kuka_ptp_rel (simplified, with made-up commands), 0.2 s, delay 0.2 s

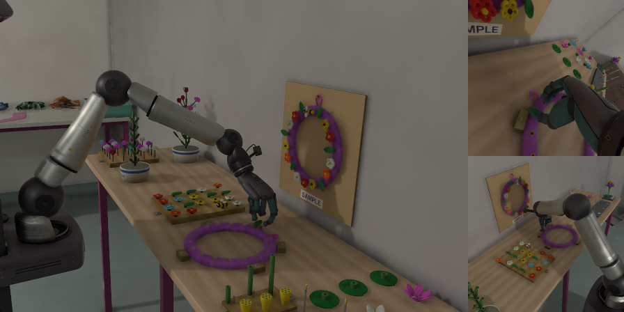R joints 2 36 -25 82 -21 43 64, 596 -264 55, 0 0 -100, 32 -95 0, 28, tips 15 26 124, 24 68 125, 7 68 125, -10 41 64, -21 39 58. Torso joints 466. Base. Camera -92 -1206 557, 51 82 -26, 85 -52 3

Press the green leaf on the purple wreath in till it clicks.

PTP_REL {A1 -0.17, A2 0.85, A3 -0.20, A4 0.61, A5 -0.08, A6 -1.23, A7 0.69}
GRIP(28.0)
SET_ring({ring_x 0.0, ring_y 0.0, ring_z 1.0})
